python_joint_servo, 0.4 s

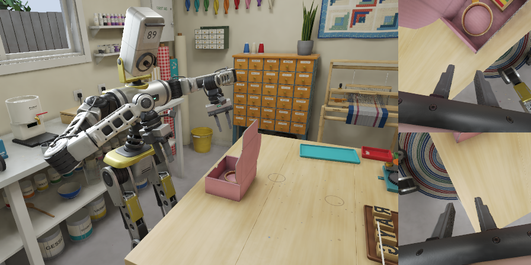R joints 68 54 -49 128 -97 103 -24, 386 -185 203, 26 14 -96, 97 0 26, 35. L joints 103 54 -89 129 -94 94 24, 386 192 201, 29 7 -96, -74 -62 -27, 35. Torso joints 440. Base. Camera 1000 -765 624, -58 73 -37, 79 62 -3
right.servo_j([1.188, 0.938, -0.854, 2.242, -1.701, 1.792, -0.419])
right.gripper.move(0.035)
left.servo_j([1.797, 0.939, -1.559, 2.255, -1.645, 1.633, 0.419])
left.gripper.move(0.035)
torso.move(0.440)
base.move(0.000, 0.000, 0.000)

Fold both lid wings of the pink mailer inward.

right.servo_j([1.186, 0.944, -0.852, 2.246, -1.700, 1.790, -0.419])
left.servo_j([1.797, 0.937, -1.559, 2.253, -1.645, 1.634, 0.419])
base.move(0.000, 0.000, 0.142)
